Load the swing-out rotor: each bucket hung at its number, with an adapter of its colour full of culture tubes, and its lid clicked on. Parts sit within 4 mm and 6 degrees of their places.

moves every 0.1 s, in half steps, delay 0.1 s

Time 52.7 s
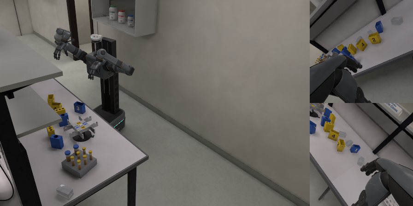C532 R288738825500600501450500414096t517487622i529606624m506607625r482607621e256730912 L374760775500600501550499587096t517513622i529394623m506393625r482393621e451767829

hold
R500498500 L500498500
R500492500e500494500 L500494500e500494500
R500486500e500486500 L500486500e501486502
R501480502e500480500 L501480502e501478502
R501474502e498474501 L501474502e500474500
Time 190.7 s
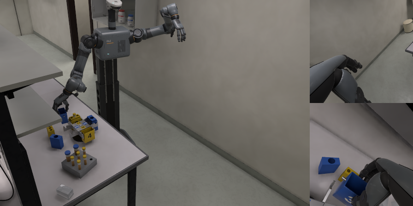C532 R352757616499600501418500443041t517516624i526574625m506573625r486543556e353731714 L549645726500600501447499585096t517513622i529394623m506393625r482393621e539652819

R552498432498482501500
R546498440499484498500t501517497m500492498
R533498456499490498500
R521498473497494499500
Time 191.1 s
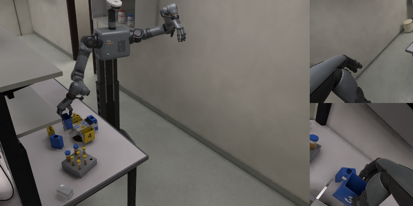C532 R363757601499600501426500433041t517516624i526574625m506574625r486543556e359727704 L550645726499600501447499585096t517513622i529394623m506393625r482393621e539652819

R509498487t501516497
hold
hold
hold
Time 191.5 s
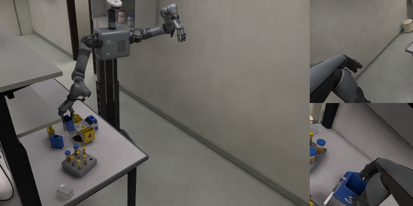C532 R364757599500600500427500432041t517516624i526574625m506574625r486543556e359726702 L549645726500600501447499585096t517513622i529394623m506393625r482393621e539652819

R497502505
R496506508499500503500
R497518505
R499530503
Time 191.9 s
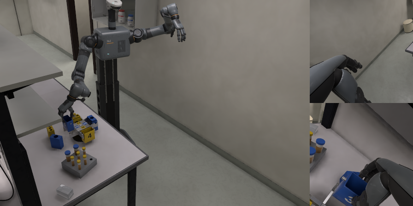C532 R363759600499600499427498432041t517516624i526574625m506574625r486543556e359727704 L550645726499600501448499585096t517513622i529394623m506393625r482393621e539652819

R499542503
R501550502
R501552502
R500550500
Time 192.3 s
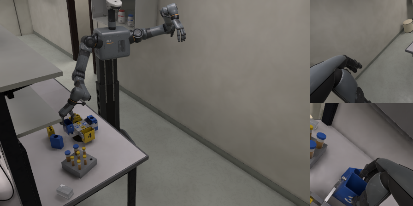C532 R363769600499600500427499432041t517516624i526574625m506574625r486543556e360728705 L549645726500600501448499585096t517513622i529394623m506393625r482393621e539652819

R500550500
R501546502
R501532502
R501516502
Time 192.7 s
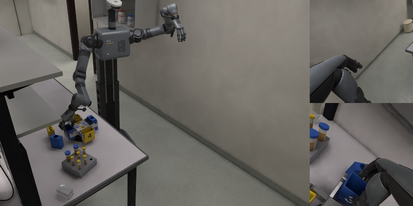C532 R363780600499600499427499432041t516516624i526574625m506574625r486543556e361729706 L549645726499600501448499585096t517513622i529394623m506393625r482393621e539652819

R501508502
hold
hold
R501502502t500508499i500496499m500496499
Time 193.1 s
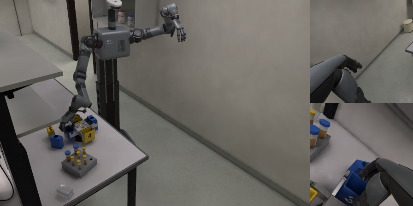C532 R363781600499600499427498432042t516516623i526575625m506575625r486543556e361729706 L549645726500600501448499585096t517513622i529394623m506393625r482393621e539652819

Rt500499500i500499500m500499500
Ri500501500m500501500
R500496500t500498500i500501500m500501500
R500480500t500498500i500502500m500502500
R498460501t500497500i500502500m500502500e485498500
R488440510500502500500t500493500i501509500m500509500r500499504
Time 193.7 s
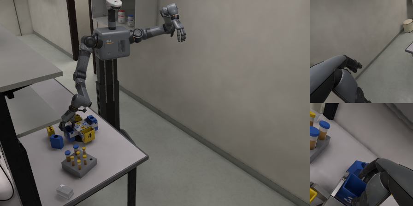C532 R363777600499600499427498432047t516513624i526577625m506577625r486543556e360729706 L550645726499600501447499585096t517513622i529394623m506393625r482393621e539652819

R475430520500504500500t500492500i501510500m500510500r500499505
R447446537500508500500t500495500m500508499r500500506
R419474550500512500500r500499506
R396492534502514499500
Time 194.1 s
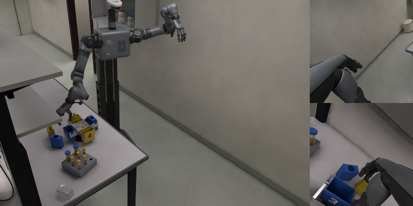C532 R352766608499600499423498436064t516506624i527586625m506587625r487541563e353731712 L550645726499600501447499585096t517513622i529394623m506393625r482393621e539652819

R387502508501514497500t501500500r500499503
R399520485500512500500
R424536477500508500500r500500501e482482483
R457540482500506500500
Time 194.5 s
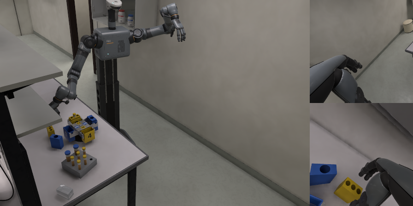C532 R331770606500600499418500443064t517506624i527587625m506587624r487540566e347728712 L549645726500600501448499585096t517513622i529394623m506393625r482393621e539652819

R485536492
R497520499499502503500
R501506502
hold
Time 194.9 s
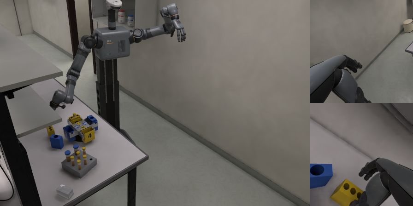C532 R329775605499600499417499444064t517506624i527587625m506587624r487541566e347727710 L550645726499600501447499585096t517513622i529394623m506393625r482393621e539652819

hold
hold
hold
hold
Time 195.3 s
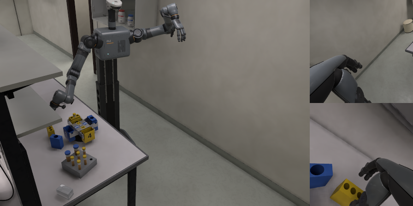C532 R329775605499600499417499444064t517506624i527587625m506587624r487541566e347727711 L549645726500600501447499585096t517513622i529394623m506393625r482393621e539652819

hold
hold
hold
hold
